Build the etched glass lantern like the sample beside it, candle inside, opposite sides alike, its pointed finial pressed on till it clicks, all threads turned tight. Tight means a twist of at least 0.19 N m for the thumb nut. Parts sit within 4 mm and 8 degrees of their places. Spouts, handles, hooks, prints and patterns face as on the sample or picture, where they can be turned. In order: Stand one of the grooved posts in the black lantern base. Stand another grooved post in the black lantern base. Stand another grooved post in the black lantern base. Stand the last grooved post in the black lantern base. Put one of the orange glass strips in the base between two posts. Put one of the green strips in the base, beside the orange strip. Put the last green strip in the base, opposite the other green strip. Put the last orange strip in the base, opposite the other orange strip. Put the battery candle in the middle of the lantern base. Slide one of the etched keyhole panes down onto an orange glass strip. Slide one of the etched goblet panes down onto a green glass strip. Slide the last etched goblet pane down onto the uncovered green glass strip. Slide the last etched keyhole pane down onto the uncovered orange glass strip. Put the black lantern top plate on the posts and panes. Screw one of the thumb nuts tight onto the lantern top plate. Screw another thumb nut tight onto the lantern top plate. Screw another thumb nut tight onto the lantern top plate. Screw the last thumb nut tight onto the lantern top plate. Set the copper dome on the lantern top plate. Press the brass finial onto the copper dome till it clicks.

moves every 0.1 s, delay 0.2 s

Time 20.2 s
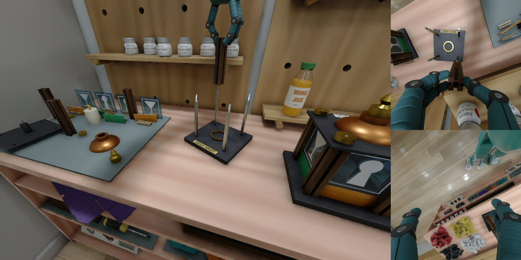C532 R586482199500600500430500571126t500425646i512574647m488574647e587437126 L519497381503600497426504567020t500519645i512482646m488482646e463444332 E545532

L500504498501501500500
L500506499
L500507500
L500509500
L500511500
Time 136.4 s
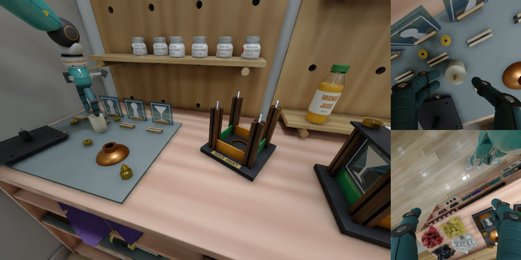C532 R588484198500600500430500571126t500425646i512574647m488574647e589439125 L406556374497600503569504428058t500538646i512462647m488462647e394451316 E545532

L500514500
L500511500
L500506500
hold
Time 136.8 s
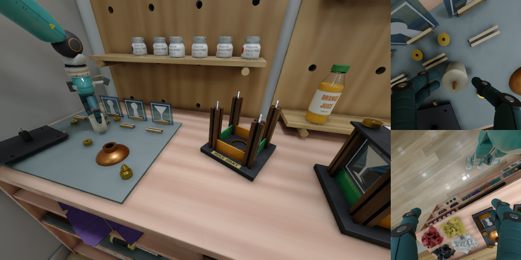C532 R588484198500600500430500571126t500425646i512574647m488574647e589439125 L406562374497600503569504428058t500538646i512462647m488462647e396454318 E545532

hold
Lt500496500i500504500m500504500
Lt500495500i500505500m500505500
Lt500495500i500505500m500505500
Lt500495500i500505500m500505500
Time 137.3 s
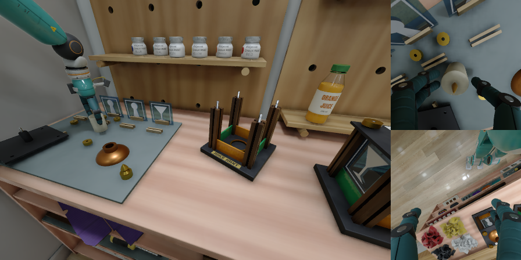C532 R588484198500600500430500571126t500425646i512574647m488574647e589439125 L406563374497600503569504428053t500535646i512465647m488465647e396454318 E545532

Lt500495500i500505500m500505500
Lt500495500i500505500m500505500
Lt500495500i500505500m500505500
Lt500498499i500501499m500502499
